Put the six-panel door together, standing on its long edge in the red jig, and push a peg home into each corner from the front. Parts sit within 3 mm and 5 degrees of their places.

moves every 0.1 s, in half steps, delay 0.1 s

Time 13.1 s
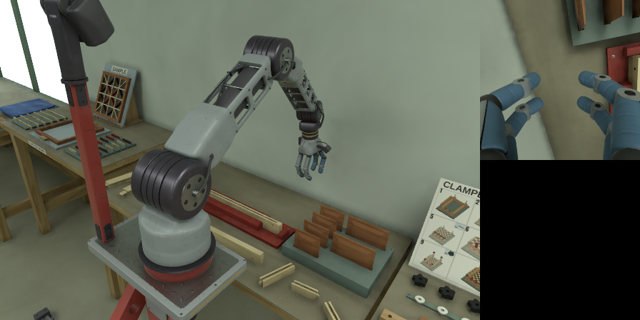C527 R567666554513599501424511436046t518469646i518531647m482531647r482469646e518547489

B500568500
B499571501
B499573501
B500575500
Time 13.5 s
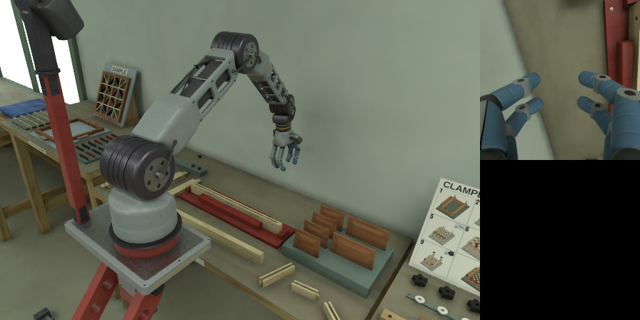C527 R541666575513599501424511436046t518469646i518531647m482531647r482469646e490547512

B500575500
B500576500
B500576500
B500577500
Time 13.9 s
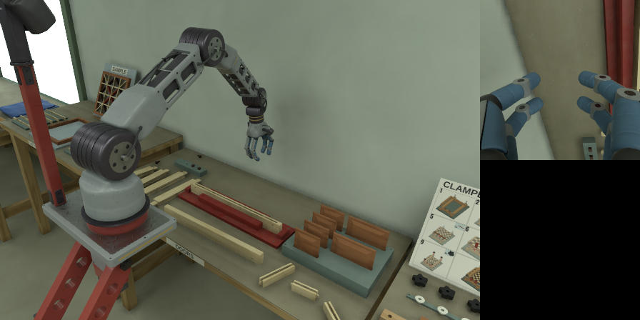C527 R517666595513599501424511436046t518469646i518531647m482531647r482469646e465547533

B500576501
B500576501
B500574500
B500573500
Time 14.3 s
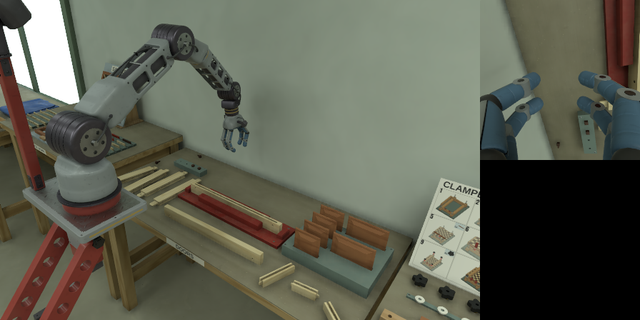C527 R492666616513599501424511436046t518469646i518531647m482531647r482469646e440547554

B500570500
B500568500
B500565500
B500563501
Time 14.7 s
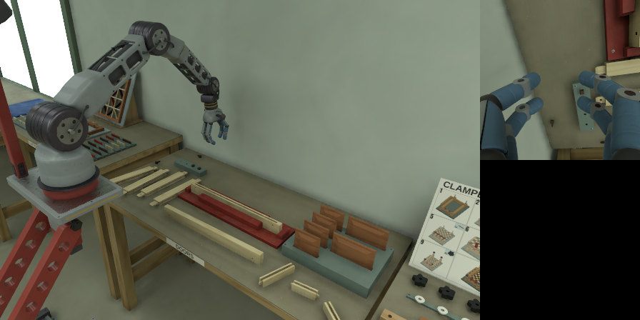C527 R472666632513599501424511436046t518469646i518531647m482531647r482469646e423547568

B500559501
B500556500
B500551500
B500547500
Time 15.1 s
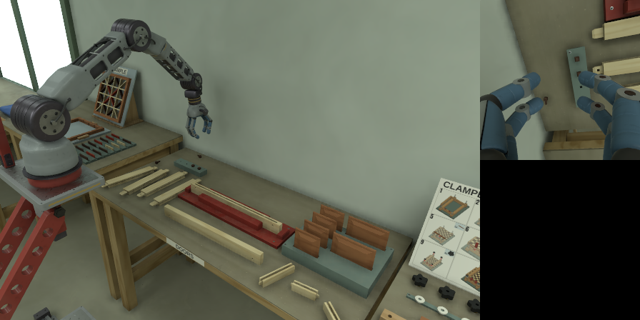C527 R450666650513599501424511436046t518469646i518531647m482531647r482469646e399547588

B500543500
B500539500
B500533500
B500528500
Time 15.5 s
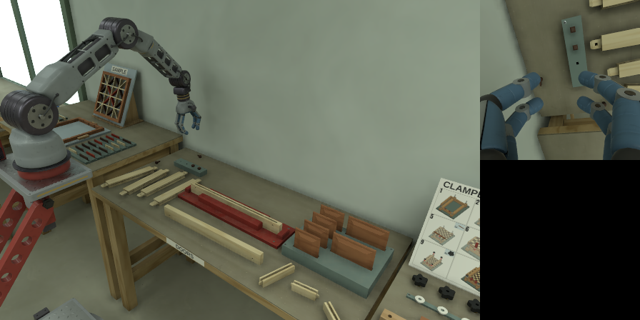C527 R438666661513599501424511436046t518469646i518531647m482531647r482469646e386547598

B500523500
B500518500
B500512500
B500507500
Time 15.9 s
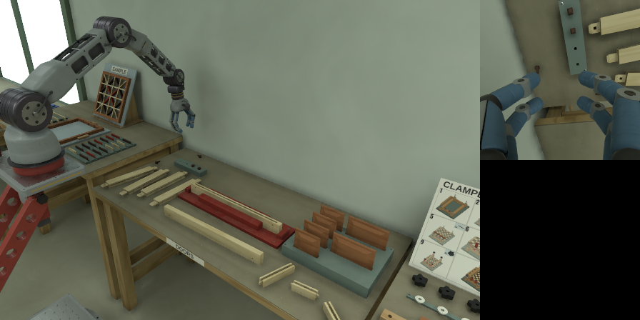C527 R432666665513599501424511436046t518469646i518531647m482531647r482469646e381547603

hold
hold
hold
R511524509
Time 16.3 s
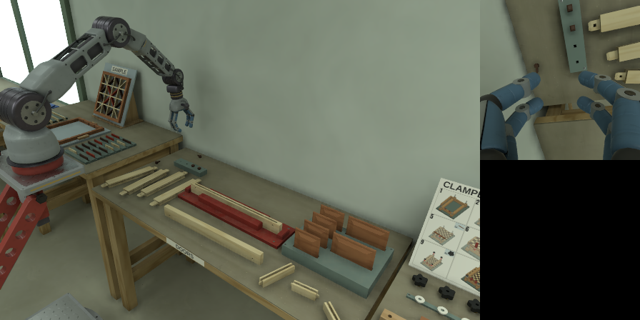C527 R431666666513599501424511436046t518469646i518531647m482531647r482469646e380547604

R525550518
R535572522
R538576525
R540582527
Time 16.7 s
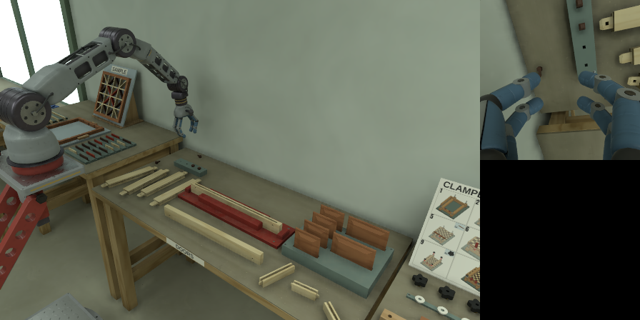C527 R437679670513599501424510436046t518469646i518531647m482531647r482469646e384561608

R540584527
R536582525
R531580522
R519566515
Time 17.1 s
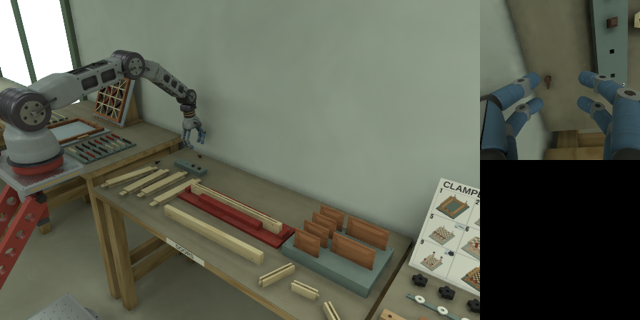C527 R445696676512599501424510436046t518469646i518531647m482531647r482469646e389584611

R508550507
R502526500
R500510500
hold
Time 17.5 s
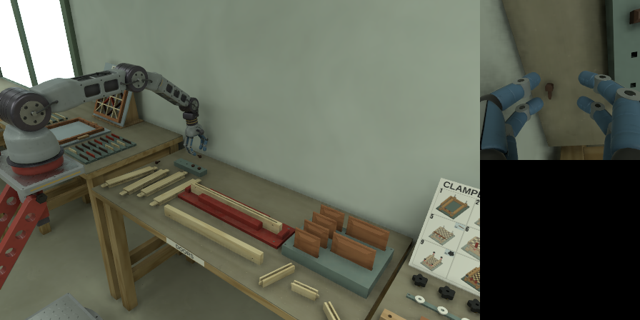C527 R446703676513599501424511436046t518469646i518531647m482531647r482469646e389592611

hold
R504514504500502500500
R507528509
R509538509
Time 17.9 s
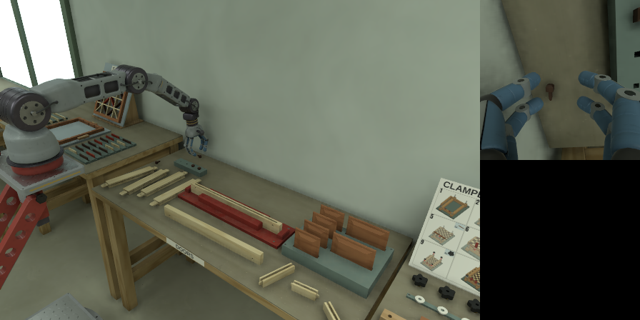C527 R447705677513599501424511436046t518469646i518531647m482531647r482469646e389593611

R507532509
R506530504
R502524502
R500516500
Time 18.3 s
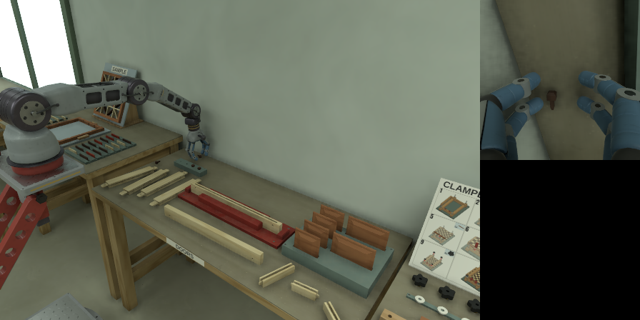C527 R448712678513599501424510436046t518469646i518531647m482531647r482469646e389606611

R500510500
hold
hold
Rt500501500i500498500m500498500r500501500
Rt500505500i500495500m500495500r500505500
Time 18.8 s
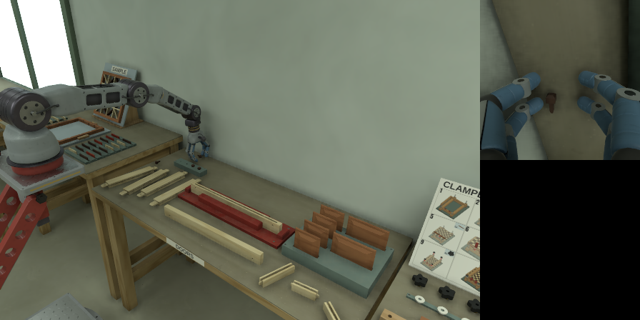C527 R448713678512599501424510436046t518469646i518531647m482531646r482469646e389607611

R500504500500500498500i500495500
Rt500505500i500495500r500505500
R500504500t500505500i500495500m500495500r500505500
Rt500505500i500495500r500505500
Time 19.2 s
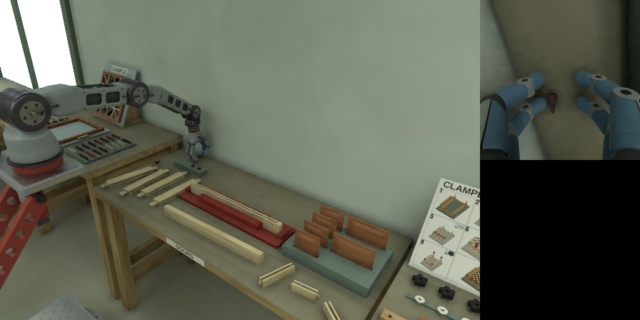C527 R448713678513599501424511436035t518474646i518525647m482528646r482474646e389607611

Rt500505500i500495500m500496500r500505500
Rt500504500i500495500m500496500r500505500
Rt500504500i500495500m500496500r500505500
Rt500504500i500495500m500496500r500505500
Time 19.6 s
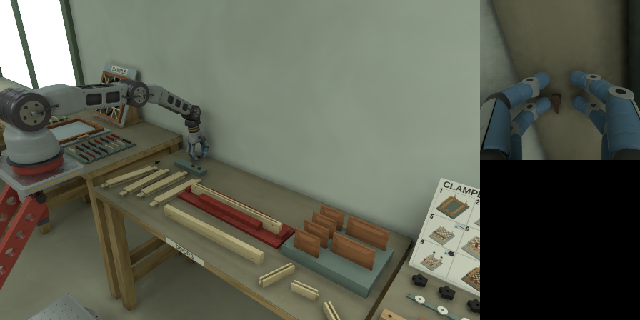C527 R448713678513599501424511436021t518481646i518519647m482523646r482481646e389607611

Rt500504500i500495500m500496500r500505500
Rt500504500i500495500m500496501r500505500
Rt500504500i500495500m500496501r500505500
Rt500504500i500495500m500496501r500505500
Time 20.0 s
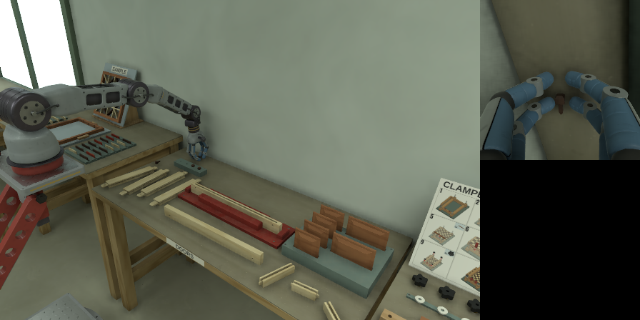C527 R448713678513599501424511436011t518486646i518513647m482519646r482486647e389607611

Rt500504500i500495500m500495500r500505500
Rt500504500i500495500m500495500r500505500
Rt500504500i500494500m500499500r500501500
Rt500504501
